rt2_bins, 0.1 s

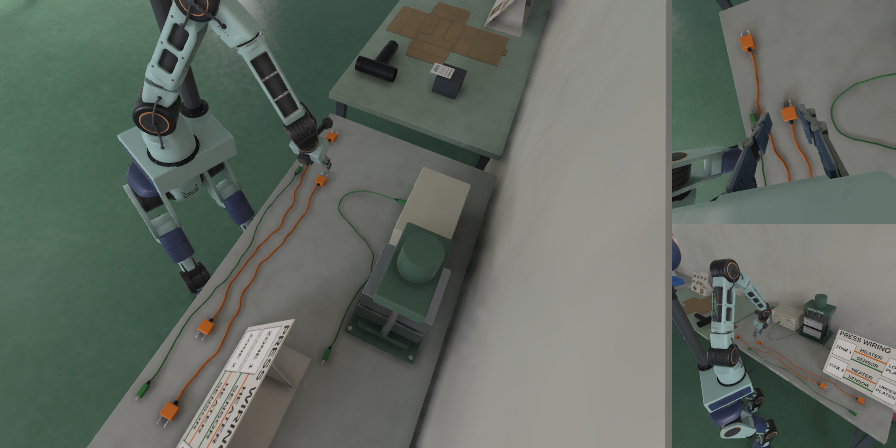R 293 343 112, -17 39 -90, 93 38 -1, 47. Base. Camera 923 -224 1071, -37 40 -84, 66 74 6

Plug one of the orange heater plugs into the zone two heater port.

0 129 128 124 128 128 128 169 128 128 128
